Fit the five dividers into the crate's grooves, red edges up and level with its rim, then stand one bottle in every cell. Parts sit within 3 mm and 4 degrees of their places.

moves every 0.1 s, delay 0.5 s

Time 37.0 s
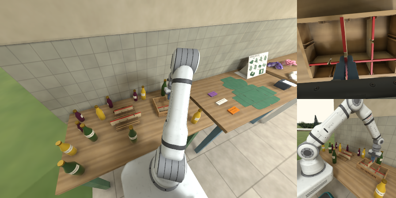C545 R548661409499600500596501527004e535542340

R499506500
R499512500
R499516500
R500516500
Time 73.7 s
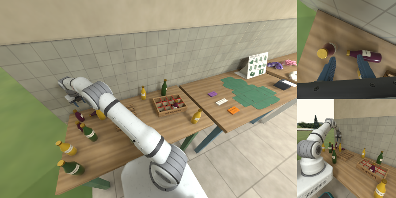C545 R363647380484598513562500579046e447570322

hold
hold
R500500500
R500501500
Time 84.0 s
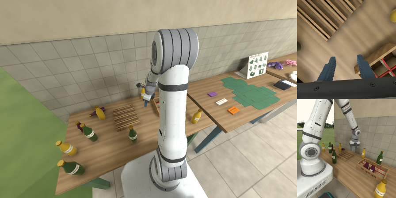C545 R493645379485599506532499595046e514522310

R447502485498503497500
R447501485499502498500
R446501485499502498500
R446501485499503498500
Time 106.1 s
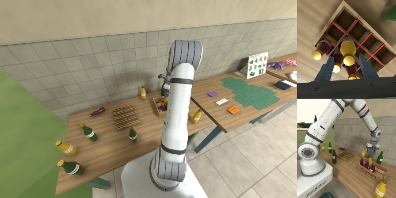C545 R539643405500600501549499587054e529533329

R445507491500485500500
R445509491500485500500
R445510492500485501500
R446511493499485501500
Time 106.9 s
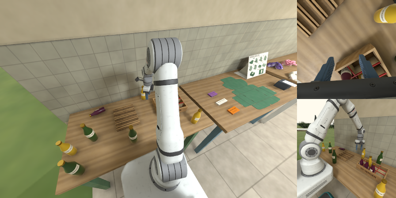C545 R496644399500600501521499598054e511530325

R446512492500485500500
R446512492500485500500
R446513492500485501500
R446513492500485501500
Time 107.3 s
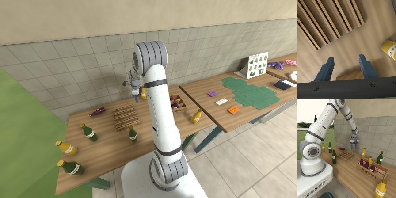C545 R473649395500600501499499600054e500534327

R446513492500485500500
R446513492500485500500
R447513492500485501500
R447513492500485501500
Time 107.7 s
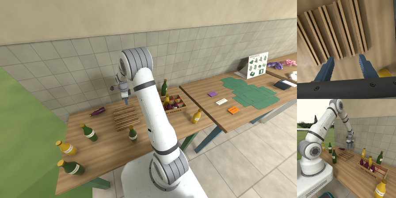C545 R451654392500600500478500597054e488539328

R446513493500486501500
R446513492500489500500
R446514492500493500500
R447514492500496501500
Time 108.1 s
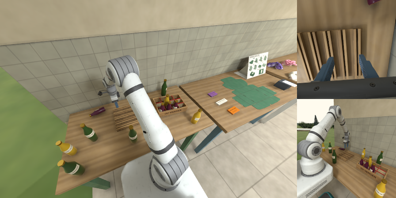C545 R428659388501600500457500590054e475547329

R447514492
R447514492
R448515492
R451516493
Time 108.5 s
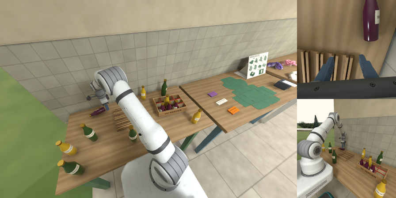C545 R406665385500600500440500580054e462558330

R462514495
R474510497
R487504499
hold
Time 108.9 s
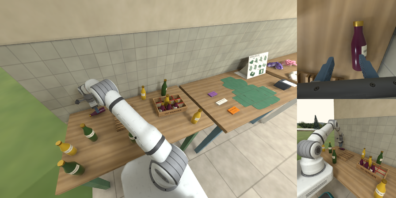C545 R386670382500600500437500578054e450574329

hold
hold
hold
R500500500
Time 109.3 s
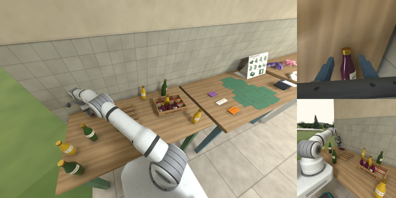C545 R368676379500600500438500578054e442594328

R501503499
R501509497
R501516497
R500522497500499500500
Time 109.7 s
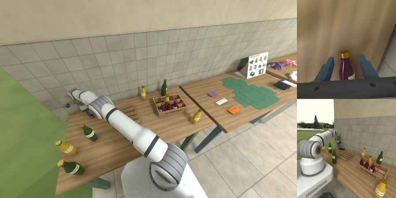C545 R366677379499600500438500578054e441596328

R500523498
R500519499
R500511500
R501505500
hold
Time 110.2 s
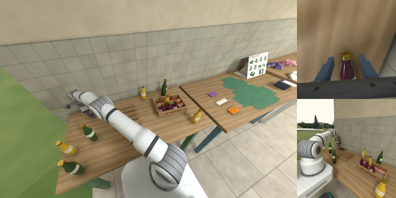C545 R367680378499600500438500578054e441597328

hold
R500499500500500500460
R500500500500500500460
R500500500500500500460
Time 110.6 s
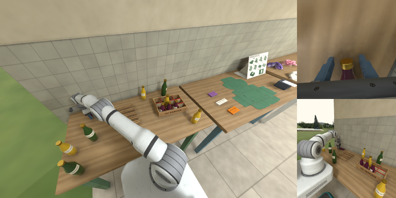C545 R367688378500600500437500578054e440601328

hold
R500499500500500500460
R500499500500500500465
hold
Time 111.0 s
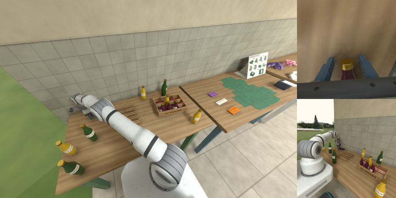C545 R367688378500600500437500578054e440601328

hold
hold
hold
hold
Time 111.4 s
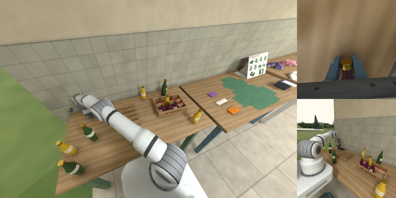C545 R367688378500600500437500578025e440601328

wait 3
R500498500500503500500
R500498500500506500500
R500498500501508500500
R501498500501509499500
R500498499500508499500
R500499500500507500500
hold
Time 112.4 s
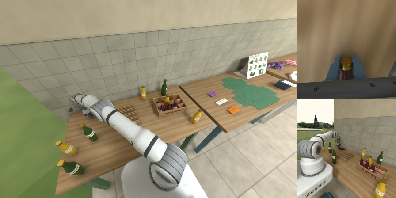C545 R367688378499600500439500579024e440602328

R501498500500502500500
hold
hold
R502490501501500499509
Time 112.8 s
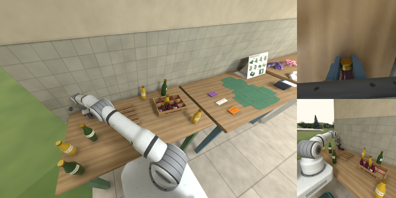C545 R366688378500600500449500586024e440601328

R505480502
R508471504
R512469505
R514470507
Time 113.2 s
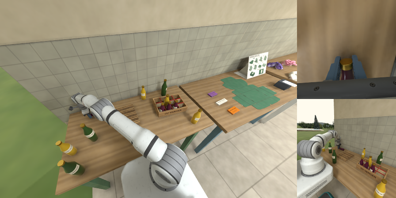C545 R367688378499600500451500587024e440601328

R517472509
R520475511
R522477512
R524480513
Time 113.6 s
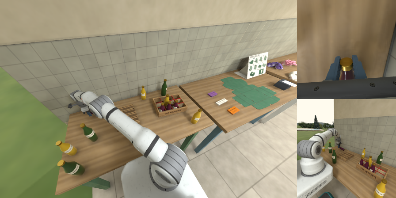C545 R369679379500600501451499587024e441595328

R526483514
R527486515
R528488515
R529492515
